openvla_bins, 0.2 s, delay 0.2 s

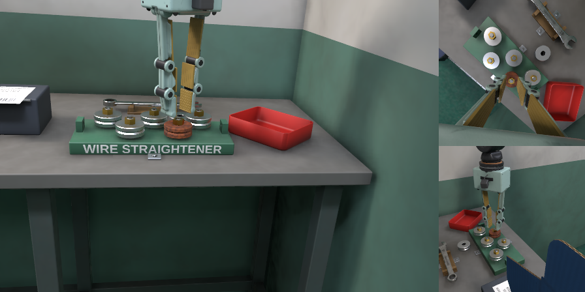R -76 -84 764, -8 92 39, 69 -23 68, 33. Camera 307, 7 -92 -37

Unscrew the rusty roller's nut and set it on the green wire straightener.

128 130 128 127 127 129 21
